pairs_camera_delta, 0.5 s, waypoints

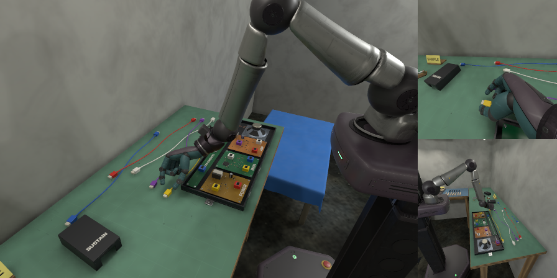R -121 134 737, -31 94 -16, -91 -24 34, 15, tips 15 25 124, 15 68 125, 6 43 75, -10 40 66, -21 39 59. Base. Camera 557, 4 -85 -53

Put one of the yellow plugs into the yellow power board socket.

position x=-5 y=+27 z=+27 rotation rx=+0.1 ry=+0.5 rz=+0.5 grip=+1 thumb thumb_x=+0 thumb_y=+0 thumb_z=+0 index index_x=+0 index_y=+0 index_z=+0 middle middle_x=+0 middle_y=+1 middle_z=+0 ring ring_x=+0 ring_y=+0 ring_z=+1 little little_x=+0 little_y=+0 little_z=+0 | base forward=+0 left=+0 turn_left=+0.0
